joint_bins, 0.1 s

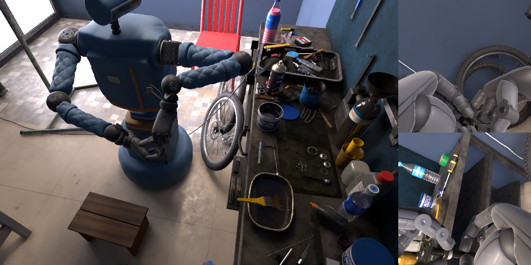R joints 83 -5 -91 71 -84 9 -92, 504 310 85, -42 90 4, 81 40 -44, 0, tips 16 36 107, 24 52 109, 6 45 63, -14 43 56. L joints 138 74 -116 131 72 -68 57, 503 305 126, 0 0 -100, -100 6 0, 8, tips 17 -35 123, 25 -61 124, 6 -59 124, -13 -42 59. Torso joints 213. Camera 1057 563 876, -63 -13 -76, -20 98 0

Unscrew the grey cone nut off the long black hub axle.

128 128 128 128 128 128 128 0 128 128 128 128 128 128 128 128 128 128 128 128 125 115 130 129 124 105 172 2 128 129 128 128 128 128 128 128 128 128 128 128 128
